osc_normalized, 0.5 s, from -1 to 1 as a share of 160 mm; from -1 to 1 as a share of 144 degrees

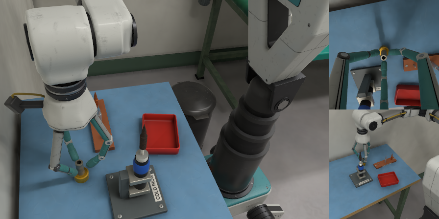R 532 93 48, 1 0 -100, -69 -73 0, 24, tips 0 -18 200, 16 9 200, -16 10 199. Camera 543 452 565, -32 -63 -71, -93 36 10

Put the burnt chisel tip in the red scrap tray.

[-0.138, 0.100, 0.646, 0.001, 0.000, 0.022, 0.71, 0.000, -0.007, -0.001, 0.000, 0.000, 0.000, 0.000, 0.000, 0.000]
